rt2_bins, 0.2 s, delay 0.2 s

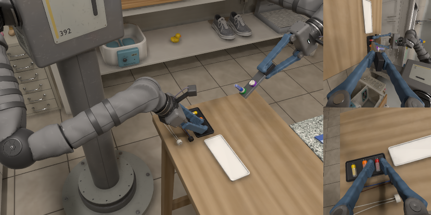R 476 178 24, 28 65 -71, 92 -40 0, 15. L 536 369 190, -19 -80 -58, -33 -50 80, 13. Camera 869 -301 695, -56 45 -70, 63 78 0

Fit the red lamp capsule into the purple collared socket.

0 128 128 126 128 128 128 227 128 128 128 128 128 128 252
